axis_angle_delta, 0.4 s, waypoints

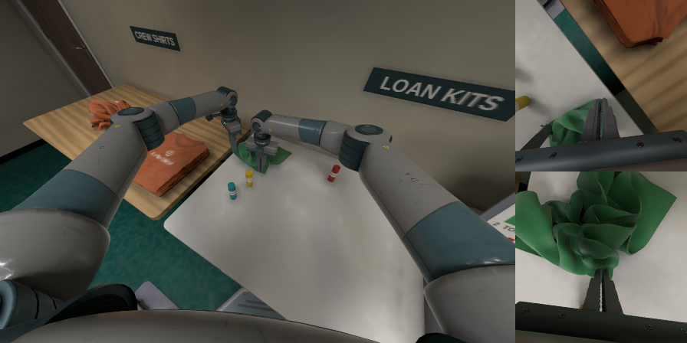R 687 60 21, 1 1 -100, -20 -98 -1, 5. L 774 208 61, 0 -1 -100, 81 59 -1, 4. Base. Head 7 49. Camera 135 11 638, 65 8 -76, 12 -99 0

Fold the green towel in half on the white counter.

right position: 0.1 -0.9 4.9; rotation: 0.53 -0.24 -0.81 5.1; gripper: 0.0
left position: -0.2 -0.3 2.9; rotation: -0.53 0.32 0.79 4.9; gripper: 0.0
base: 0.0 0.0 0.0
head: 0.0 -0.1
